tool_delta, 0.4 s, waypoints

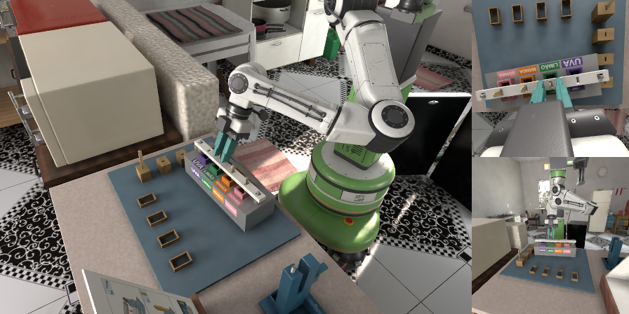R -22 590 680, -30 92 -24, -63 0 78, 24. Base. Camera 724, 2 66 75, 100 -3 0

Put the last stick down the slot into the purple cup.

R510502480 B500500500
